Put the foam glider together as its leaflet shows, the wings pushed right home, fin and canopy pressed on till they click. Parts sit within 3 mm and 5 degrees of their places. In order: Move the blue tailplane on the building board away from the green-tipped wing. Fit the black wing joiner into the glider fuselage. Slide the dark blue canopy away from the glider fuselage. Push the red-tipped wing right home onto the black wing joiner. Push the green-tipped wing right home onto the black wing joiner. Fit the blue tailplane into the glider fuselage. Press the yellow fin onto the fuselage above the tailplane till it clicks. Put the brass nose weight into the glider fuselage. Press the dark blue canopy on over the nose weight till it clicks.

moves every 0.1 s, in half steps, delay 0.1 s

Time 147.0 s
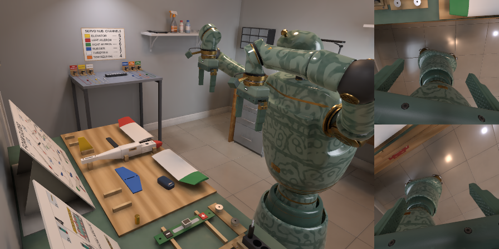C523 R523571523499600500466500594110e533545589 L552578443501600500467500594110e592527382

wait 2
R501500499499500499500
R502502494496500499500
R506504490493500496500e500504503
R508504485490502494500e503502505 L503498500
R510504480488502492500e500504503
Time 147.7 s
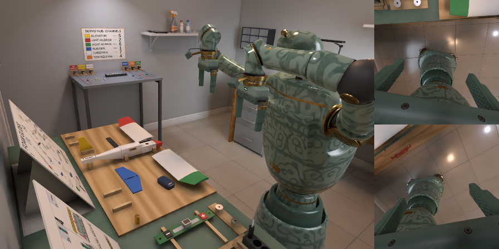C523 R523571521501600497466503594110e533545589 L552579443501600500467500594110e591527382

R514504475484504491500e499510504
R517504469479506487500e499514507
R521502465476506484500e502512510
R524498457472508480500e499516507
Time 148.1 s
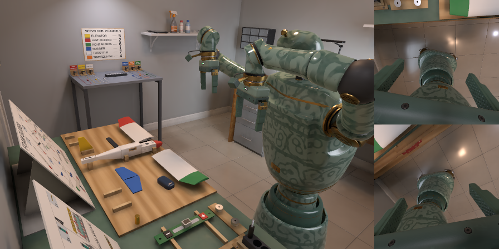C523 R526572516508599486470516594110e533547590 L552578443501600500467500594110e592527382

R531490450469512475500e499516507
R535482445466516470500e501516508
R538474442464520463500e504518514
R537462440462524456500e504520514
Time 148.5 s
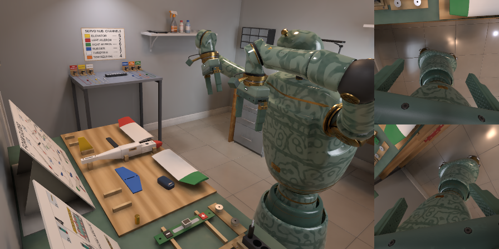C523 R532571506523590463482541590110e533550591 L552578443501600500467500594110e592527382

R534448437460530449500e501524511
R530432439460534440500e504522511
R522418442459536432500e507522517
R505406449460538425500e504526514
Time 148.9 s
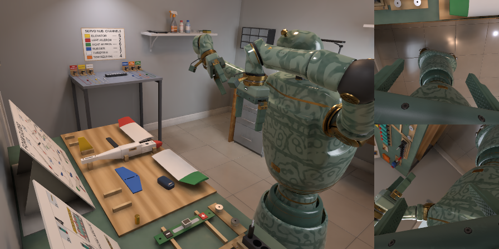C523 R539560493541563434520564574110e533554593 L552578443501600500467500594110e592527382

R485396457462542416500e505524515
R464392468466542406500e508524518
R441394480465542397500e508524515
R416402492468542391500e511520518
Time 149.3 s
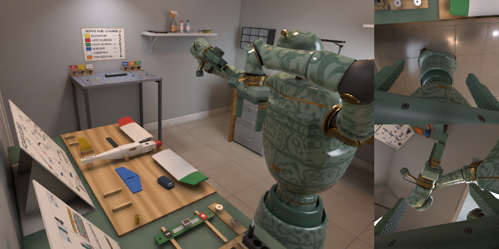C523 R537539483542516411575549544110e534559596 L552578443501600500467500594110e592527382

R394418505470542386500
R378438515472540381500
R370462524473536380500
R372484530473530380500
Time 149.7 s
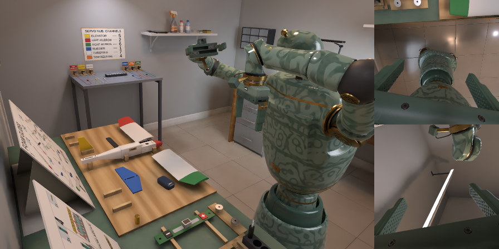C523 R516521483507473404597477513110e536562599 L552578443501600500467500594110e592527382

R381504531473526380500
R395520528474522381500
R415534521475520387500e493502493
R433546515476518391500e487506488
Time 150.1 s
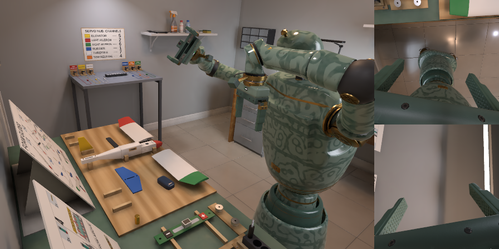C523 R490521489462471412545411510110e537563600 L552578443501600500467500594110e592527382

R451558513479516394500e488498487
R469564510481514401500e491496489
R485570508486516405500e489494488
R498574509492516410500e491492489
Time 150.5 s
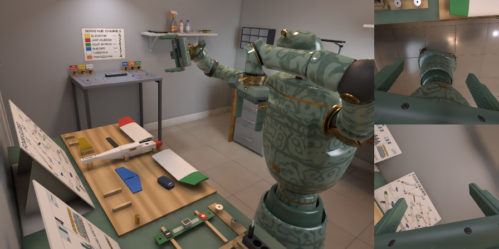C523 R478534492438503421463411525110e534563597 L552578443501600500467500594110e592527382

R511576512496516417500e492496491
R522574514500516422500e494500495
R531570517503514430500e494498492
R535564518506512436500e492502491
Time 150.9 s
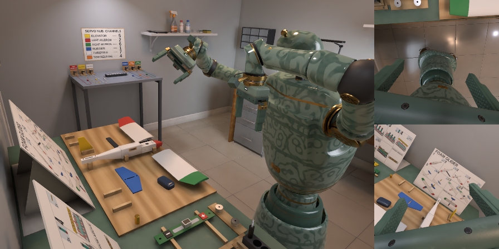C523 R480549494441534427425443533110e533562595 L552578443501600500467500594110e592527382

R537556519508512443500e496502496
R538548518508510451500e495498493
R538540518510508458500e497500497
R535532518511508464500e497500497
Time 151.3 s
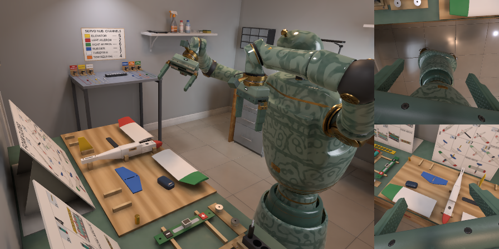C523 R488563498458563435410480539110e532563594 L552578443501600500467500594110e592527382

R532524515508506470500e497502497
R526518513507504477500e497502497
R520514510507502483500e497502497
R515510508505502488500
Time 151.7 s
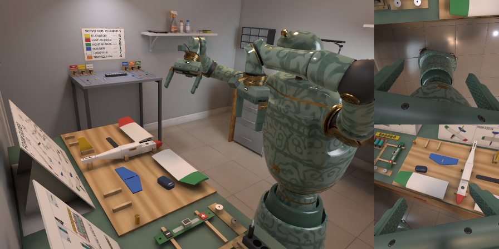C523 R494568501468573440409495542110e531563594 L552578443501600500467500594110e592527382

R510504504502502491500
L501500501
hold
hold
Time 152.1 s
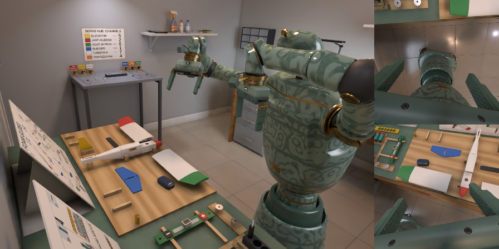C523 R496569502473577442410501543110e531563594 L552578443501600500467500594110e592527382

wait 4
R503498500
hold
hold
hold
B500499500
B502497501
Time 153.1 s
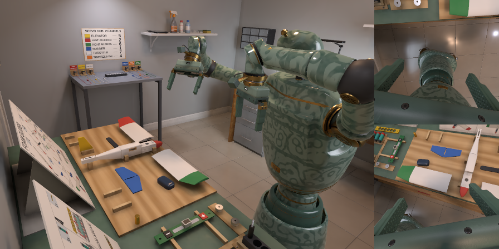C523 R496569502473577442410500543110e531563594 L552578443501600500467500594110e592527382

B504493503
R499500501 B507488505
B509484507
B512480508
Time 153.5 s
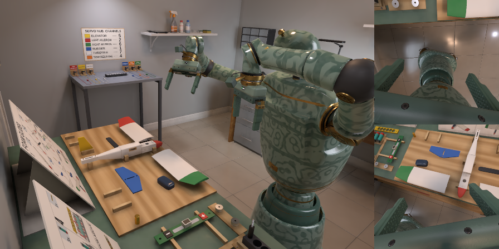C523 R493569503473577442409500542110e528563595 L550578444501600500466500594110e590527384

B514477509
B516473511
B517470513
B519467514
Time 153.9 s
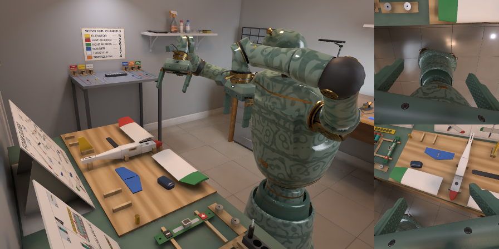C523 R483569507475577441408500540110e516563599 L542578450501600500463500593110e584527390

B521464514
B523462515
B524460516
B525459517
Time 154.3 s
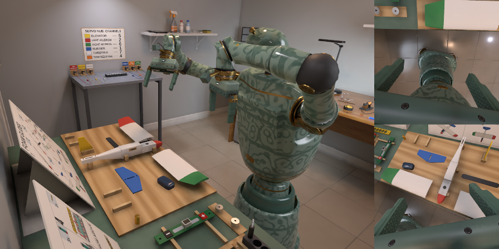C523 R468569511478577440406500535110e499563605 L530578457501600500459500591110e576527399

B525458518
B525457518
B525456518
B526456517
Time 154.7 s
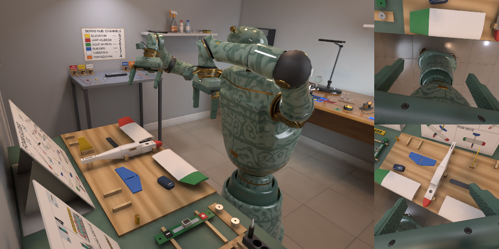C523 R451569516481577439405500530110e477563611 L516578465501600500454500589110e565527409

B526457517
B525459517
B524460517
B523461516
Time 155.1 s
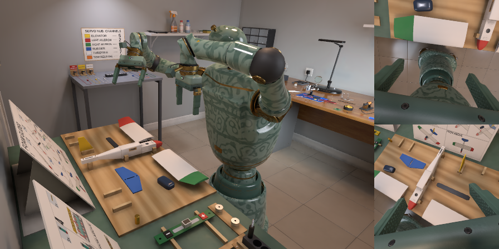C523 R434569520484577438403500525110e454563616 L501579472501600500450500586110e552527419

B522462515
B521465515
B519468514
B517471512
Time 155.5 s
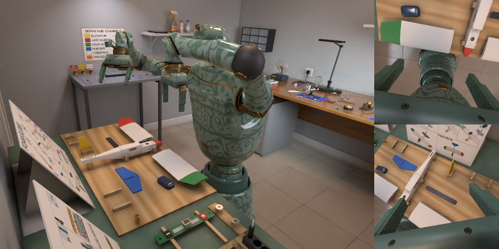C523 R417569522487577437402501520110e430563620 L486578478501600500445500584110e539527429

B515474510
B513478509
B510482507
B508486506
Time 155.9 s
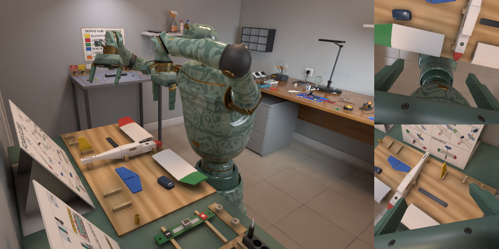C523 R409569523489577437402501518110e420563621 L479578481501600500443500582110e534527432

B506490504
B504494502
hold
hold
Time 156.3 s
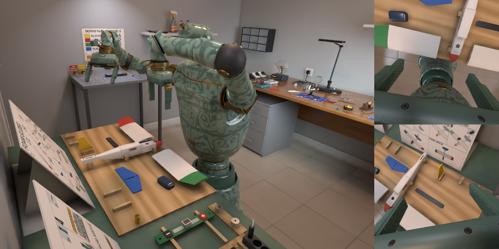C523 R405569524490577437401501517110e415563622 L476578482501600500442500582110e530527434

hold
hold
hold
R505522497503490500460 L493516486499516501470
R512548492506480500460 L485536471498532506500
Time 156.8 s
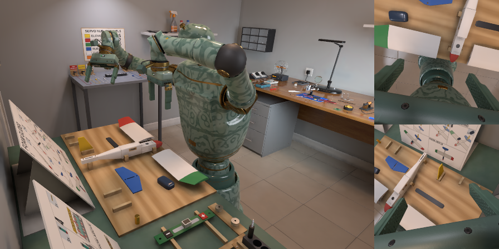C523 R405569524489577437401500517110e415563622 L476578482501600500442500582110e530527434

R516574488510470501460 L476554458498548509500
R519588488511464502465 L470564449498558509500
R520596486511460502500 L468570445498564509500
R520598486511458502500 L470572447498564511500
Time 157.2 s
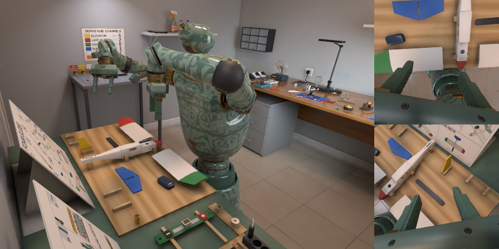C523 R409586521503581442400499493046e413571619 L470591472495600500478499598080e528545425

R521598489511458502500 L470572447499562513500
R521598489513460503500 L470570447501562511500
R519598488512460505500 L469570448502564510500
R518596489510460506500 L470570449504564511500
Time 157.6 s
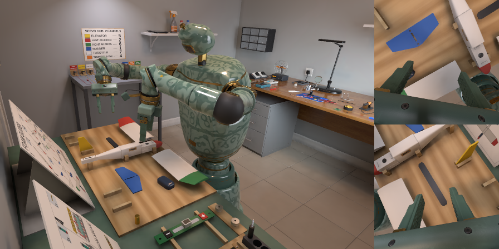C523 R412605518516586451406499466046e411578615 L464605462488599504520498598080e530560419

R516590490510464506500 L470570449504564511500
R512578492509470505500 L471570451505562510500e507584501
R508558497506482502500 L473566452506558508500
R506538500501492501500 L478562459506552508500
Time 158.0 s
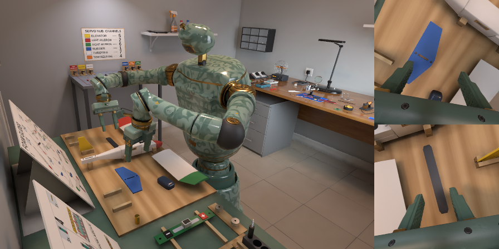C523 R415625516524590463419498442046e411586607 L457620451485598514563498578080e532579418

R501518501 L484550475503536505500
L491538489502518504500
L497520497
L500506500499500501500
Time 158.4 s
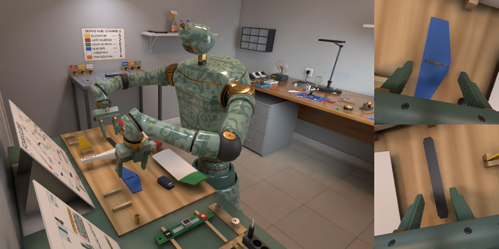C523 R416630515525590465421498439046e411589606 L454631445486597522582499558080e532589420

hold
hold
hold
hold
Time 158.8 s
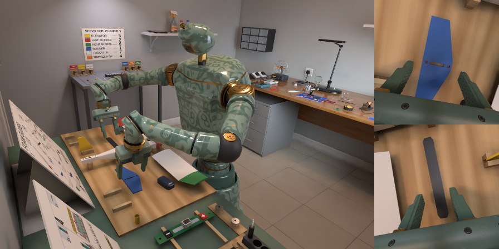C523 R416630515525590465421498439046e411589606 L454632445486597521582499558080e532589420

hold
L501496501
hold
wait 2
R500514497501502501500 L499514504
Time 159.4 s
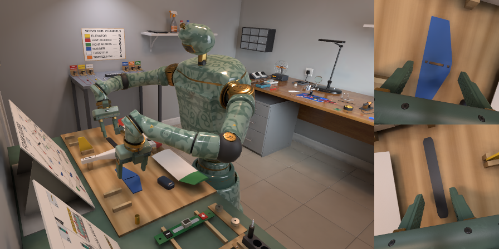C523 R416630515525590465421498439046e411589607 L454632445486597521582499558080e532589420

R498528496 L496528507
R500532497 L498532506
R501526499 L499526504
R501514501 L501514501
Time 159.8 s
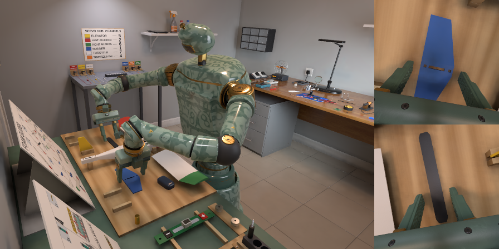C523 R415636515524591465420498440046e411591606 L453637446486597521582499558080e532592420

L501504501
hold
L500502500500500500500
R500500500501500501460 L500502500500500500474
R500500500501500501460
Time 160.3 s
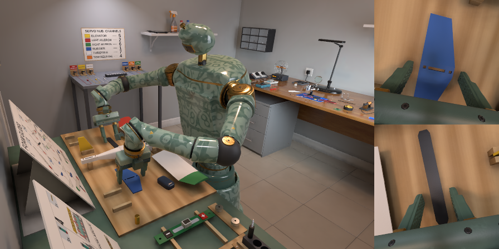C523 R416637515524591466420498440044e412592606 L453638446485597521582500558079e532593421

R500500500500500500460
R500500500500500500479 L500502500
R500498500 L500500500
R501486499 L495486493
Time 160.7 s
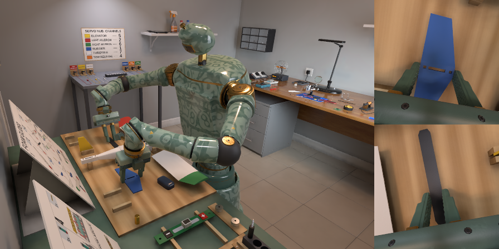C523 R415637515524591466420498440021e412592606 L453638446485597521582500558059e532593421

R504472498 L486474485496500499500
R511470499 L473470470493500496500
R517476499 L460478454490500494500
R525476496500502500500 L459490450488500492500
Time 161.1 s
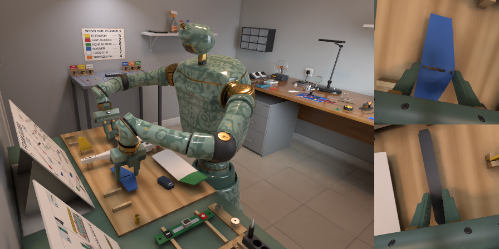C523 R417632515524591466420498440021e411590605 L449634441488598518582500558059e528590421

R531470492 L463500457488500495500
R529472494500502500500 L477508472491500498500
R523480499501502499500 L489514485
R511488499 L497512495497500500500
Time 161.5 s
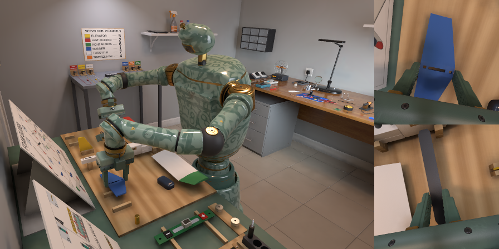C523 R423627513523591466419498441021e410587604 L442635433491599512582500558059e519587425

hold
R501500501
hold
L501500501500500500531
hold
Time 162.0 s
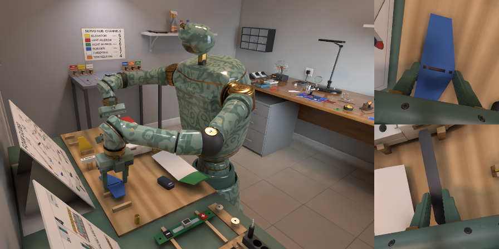C523 R424626513523591466419499441021e410587604 L442636433491599511582501558059e519588425

hold
hold
R501498499 L501494501500498500500
R508500491 L507480501500490500500
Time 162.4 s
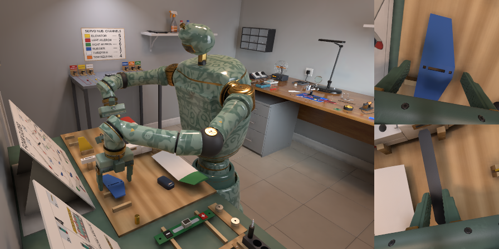C523 R424626513523591466419499441021e410587604 L442636433491599511582501558090e519588425

R513500485500498503500 L517466502499480499500
R516500482 L533466505498464496500
R515498484 L547474507498448496500
R509498490 L553480510498438496500
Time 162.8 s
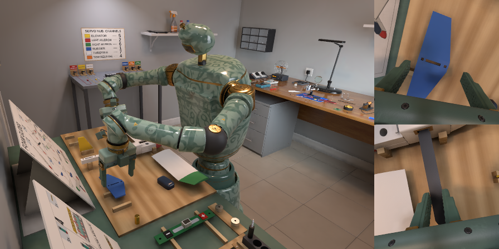C523 R426626511523591467419498441021e410587601 L445631433491599509572500570090e522584423

L554484508498436496500
L556488509498436496500
L557494511500436494500
L557498511501436493500
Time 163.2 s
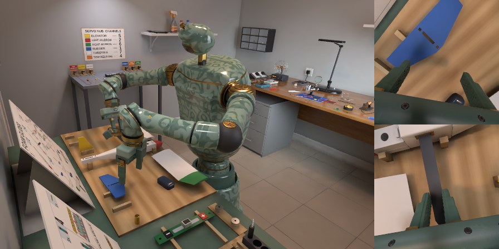C523 R427626509523591466419498441021e410587600 L457627435491600503533500594090e532579418

L556498509501436493500
L557498511502436494500
L557498511502436494500
L557500511502436494500
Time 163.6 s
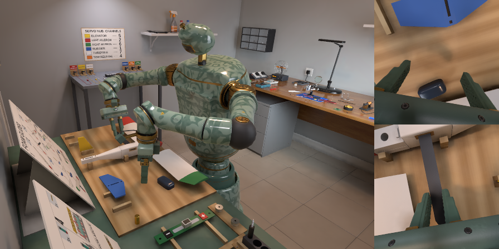C523 R427626509523591466419498441021e410587600 L469627437495600500486499599090e541574416

L555500511502438494500
L550500510502442494500
L545502510504450496500
L532514507503466497500
